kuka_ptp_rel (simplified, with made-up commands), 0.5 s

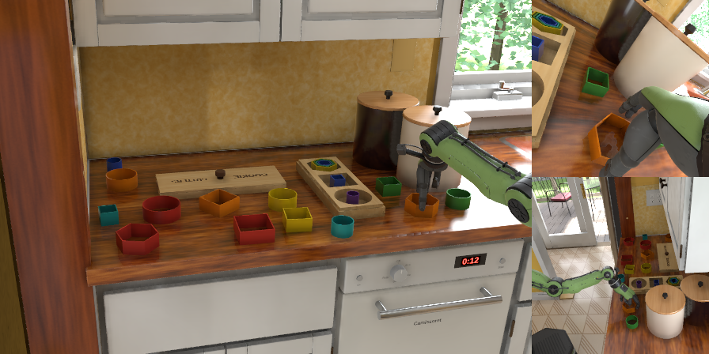R joints 45 36 51 -74 44, 599 -580 41, 0 0 -100, 42 -91 0, 92, tips 15 -7 124, 24 101 126, 7 100 126, -10 40 66. Torso joints 750. Base. Camera 23 825 710, 56 -73 -39, -79 -62 2

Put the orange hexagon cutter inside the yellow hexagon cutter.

PTP_REL {A1 0.03, A2 0.00, A3 -0.26, A4 0.23, A5 -0.02}
GRIP(79.8)
SET_thumb({thumb_x 0.1, thumb_y 7.3, thumb_z 0.1})
SET_index({index_x 0.0, index_y -6.5, index_z 0.1})
SET_middle({middle_x 0.0, middle_y -5.5, middle_z 0.0})
